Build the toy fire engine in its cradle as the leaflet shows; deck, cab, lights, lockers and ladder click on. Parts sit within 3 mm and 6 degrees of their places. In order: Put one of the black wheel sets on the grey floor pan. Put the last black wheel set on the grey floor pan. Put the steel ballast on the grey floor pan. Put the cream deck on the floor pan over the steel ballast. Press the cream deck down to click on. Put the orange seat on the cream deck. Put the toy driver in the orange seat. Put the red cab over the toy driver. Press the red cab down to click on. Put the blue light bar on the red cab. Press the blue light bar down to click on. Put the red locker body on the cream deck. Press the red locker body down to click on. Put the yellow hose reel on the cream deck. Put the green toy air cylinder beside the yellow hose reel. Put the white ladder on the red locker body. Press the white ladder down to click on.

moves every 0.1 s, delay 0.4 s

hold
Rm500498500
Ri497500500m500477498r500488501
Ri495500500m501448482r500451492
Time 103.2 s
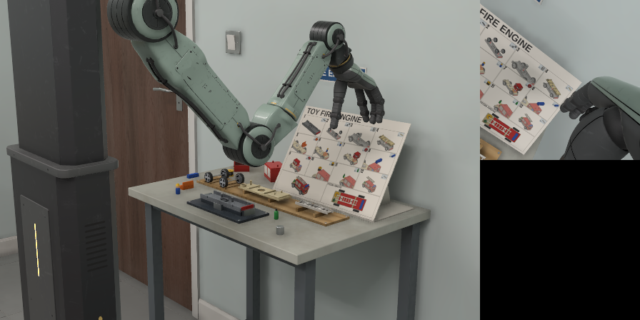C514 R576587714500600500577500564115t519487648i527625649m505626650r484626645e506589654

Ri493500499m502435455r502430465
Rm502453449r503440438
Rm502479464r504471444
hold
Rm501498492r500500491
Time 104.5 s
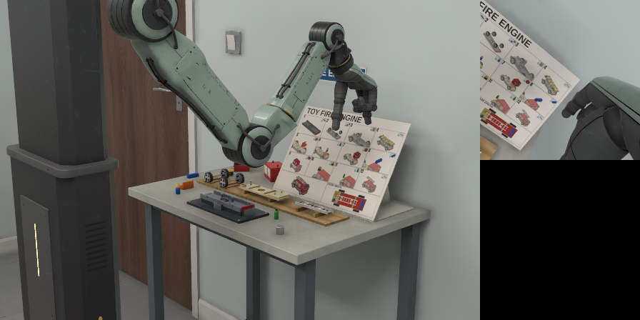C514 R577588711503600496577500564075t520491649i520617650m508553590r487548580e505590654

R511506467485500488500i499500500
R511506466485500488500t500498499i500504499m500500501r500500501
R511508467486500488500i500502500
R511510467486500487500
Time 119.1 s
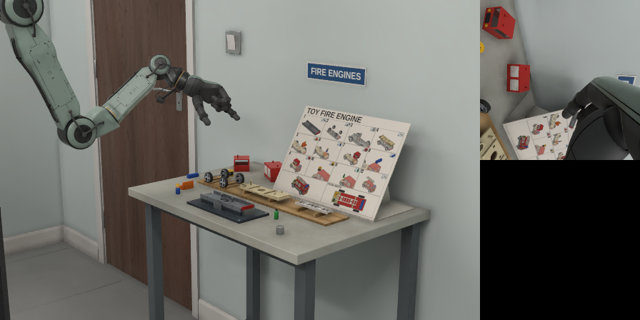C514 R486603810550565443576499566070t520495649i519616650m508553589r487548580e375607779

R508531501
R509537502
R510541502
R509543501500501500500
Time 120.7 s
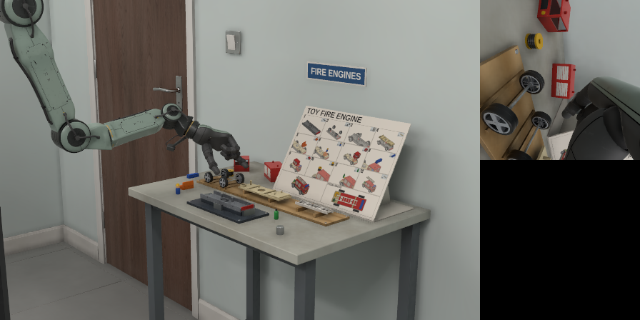C514 R493644811550564442576500565070t520495649i519616650m508553589r487548580e371609776

R500517500
R500515500
R500511500
R500507500
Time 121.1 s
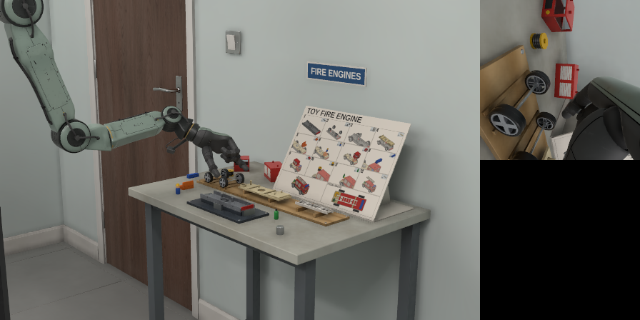C514 R493647811550564442576499565070t520495649i519616650m508553589r487548580e371609776

R500504500
R500502500
hold
hold
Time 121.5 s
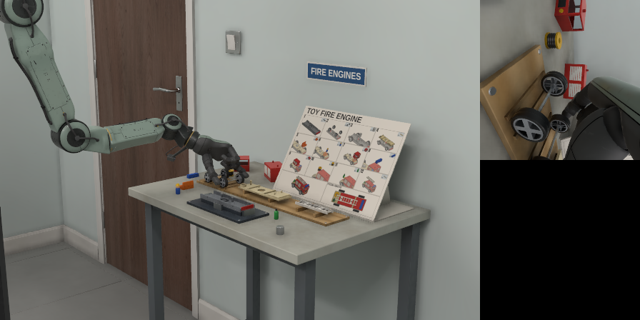C514 R493653811550564442576499565070t520495649i519616650m508553589r487548580e371609776

Rt500502500i500499500
Rt500505500i500496500
Rt500505500
Rt499505500i500496500
Rt499505500i500496500
Rt500505500
Rt500505500i500496500
Rt500504500i500496500
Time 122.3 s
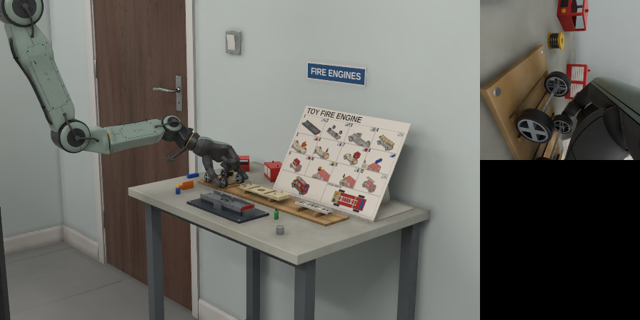C514 R493654811550564442576499565063t520500649i519612650m508553589r487548580e371609776

Rt500504500
Rt500504500i500496500
Rt500504500i500496500
Rt500502500i500498500
Rt500508500i500493500m500500497r500500497
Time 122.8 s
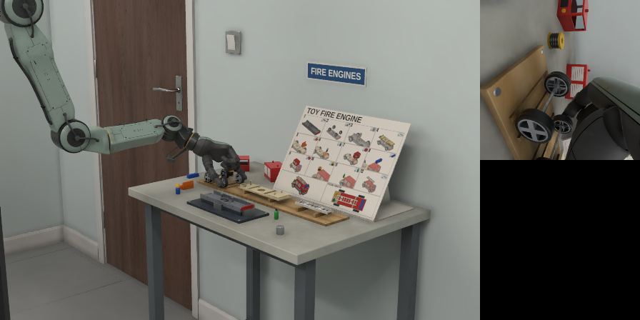C514 R493654811550564442576499565054t519506649i519607650m508553589r487548580e371609776

Rt501514500i501487500m500500496r500500496
Rt501515500i501485500
R500498500t501517499i502483500m500500496r500500496
R500496500m500500496
R500493500m500500496r500500497
R500490500t500516499m500500496r500501497
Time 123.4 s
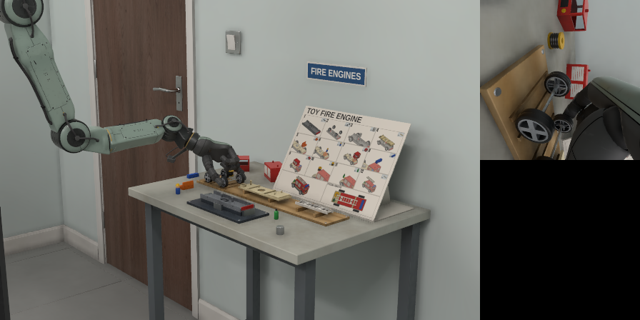C514 R493654811550564442576499565050t520509649i519605650m508553586r487548577e371609776

R500485500
R500483500m500500496r500501497
R500489500
R500496500m500501497r500501497
